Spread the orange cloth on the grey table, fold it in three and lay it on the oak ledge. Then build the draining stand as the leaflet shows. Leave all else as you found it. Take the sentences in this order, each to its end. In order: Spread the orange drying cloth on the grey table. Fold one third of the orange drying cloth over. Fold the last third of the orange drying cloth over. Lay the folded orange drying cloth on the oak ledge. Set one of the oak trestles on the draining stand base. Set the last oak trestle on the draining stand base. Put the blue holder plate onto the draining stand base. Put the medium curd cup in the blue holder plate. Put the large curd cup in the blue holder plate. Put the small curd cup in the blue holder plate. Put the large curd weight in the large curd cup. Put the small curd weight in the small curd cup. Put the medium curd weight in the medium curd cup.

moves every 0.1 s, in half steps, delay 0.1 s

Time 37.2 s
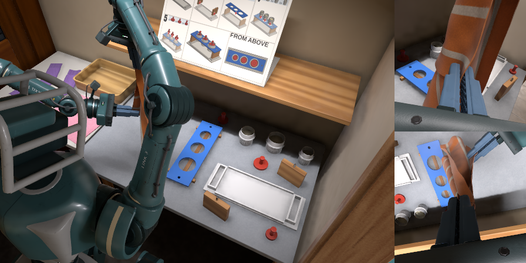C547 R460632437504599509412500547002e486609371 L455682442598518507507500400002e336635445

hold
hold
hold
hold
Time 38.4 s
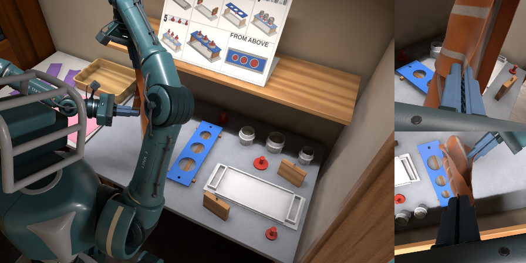C547 R460632437504599509412500547002e486609371 L455682442598518507507500400002e336635445

hold
hold
hold
hold
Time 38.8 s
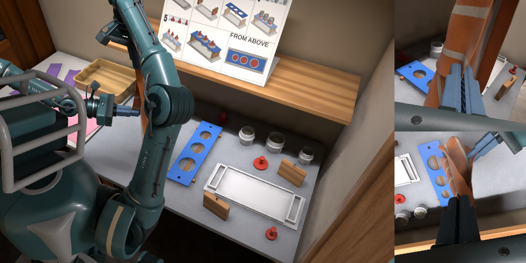C547 R460632437504599509412500547002e486609371 L455682442598518507507500400002e336635445

hold
hold
hold
R500500496499490498500 L488496504500504509500
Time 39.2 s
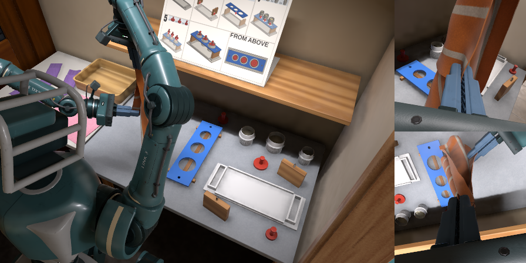C547 R460632437504599509412500547002e486609371 L455682442598518507507500400002e336635445

R501500493499480498500 L476490511501510520500
R499498489497470499500 L465482514501514527500
R500498487497466499500 L458480518501516531500
R500500487496462497500 L454478520501518536500
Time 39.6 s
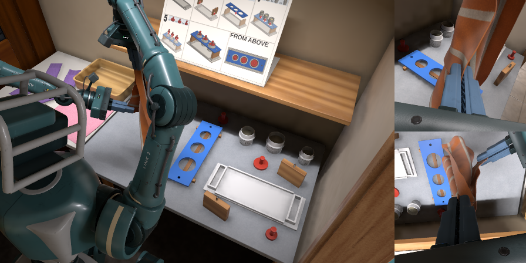C547 R460632435504600509404501529002e488610370 L448679444594535499499501400002e325636441

R499502485496462497500 L451478519501518536500
R499502485496460497500 L452478517503518535500
R500502484497460499500e514502492 L452478512503518535500
R499506480497462499500 L454476507506518536500
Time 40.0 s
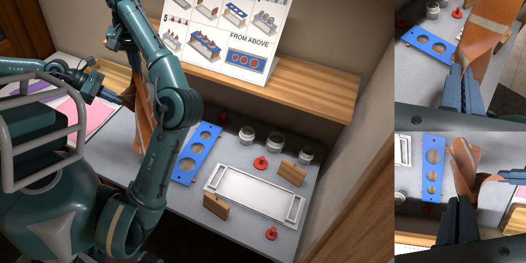C547 R460632432504600507400504501002e491611370 L438674448581557489486501401002e320638439

R495508478497462499500 L454474500507516535500
R494512476497460499500 L456474494507514535500
R494514476496460500500 L456472490508514532500e513462477
R494514476496462500500 L457470487508514532500e514464479
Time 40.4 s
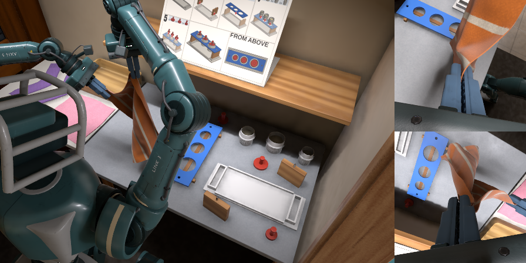C547 R459635427502600507404504473002e496612368 L429668447564575485476502403002e321632435

R491514475496462500500 L455470488509514534500e516474487
R491514475496462500500 L455472488509514534500e518482495
R493516474496460500500 L457472487508514532500
R490524469496460500500 L457474483510514531500
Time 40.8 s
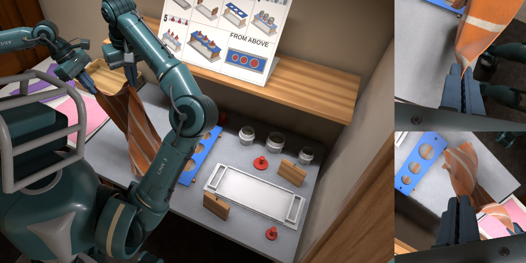C547 R457638422501600504415503447002e500614367 L419662445544589485466501406002e324627433

R487532464496462500500e524510489 L457478475511512533500
R481544456496462500500e526510486 L456488465514510534500e514480488
R477554449496460502500e529514487 L457494453514510534500e510484490
R473564446496460502500 L455500447514510534500e507484487
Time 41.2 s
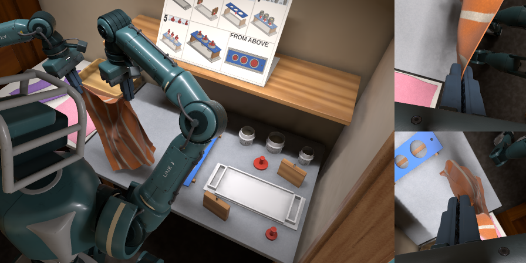C547 R453647413501600502433502426002e505616365 L410659438521597491459501409002e326623430

R475566445496462502500 L458500443513510532500e509486491
R479556452496470502500 L465502453512508526500e509488491
R483542464496476502500 L473502467509506520500
R490522481 L485500481504504512500
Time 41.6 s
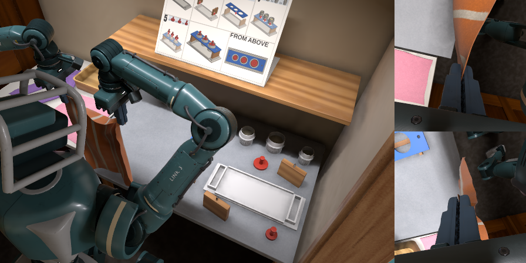C547 R449659404500600500452500412002e510620364 L402659428502600499454500411002e328620427

hold
R500500500
hold
hold
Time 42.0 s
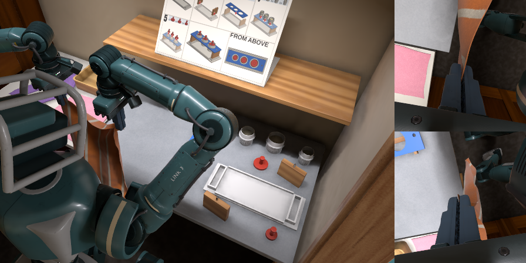C547 R448660403499600500453499412002e511620364 L402659427500600500453500412002e328619427

R500500500
hold
R502500499500498500500 L496500502
R505500497 L493500504
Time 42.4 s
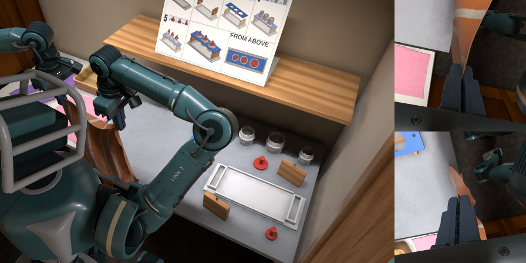C547 R449660403499600500453499412002e511620364 L402659427500600500453500412002e328619427

R509500495 L491500505
R511500494 L491500505
R511500494 L491500505
R509500495 L491500505
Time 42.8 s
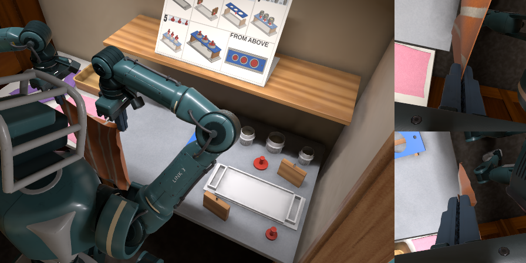C547 R451660402499600500454499411002e512621363 L400659428500600500453500412002e326621427

R509500495 L489500506
R500500500 L500500500
hold
hold
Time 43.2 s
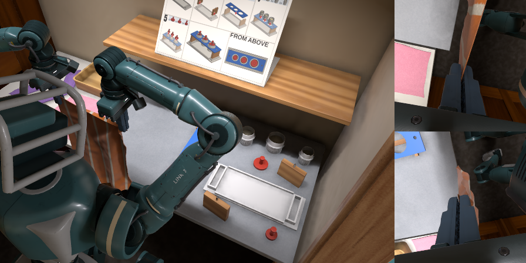C547 R451660401499600500454499411002e513621363 L399659428500600500453500412002e326621427

R500500500
hold
hold
hold
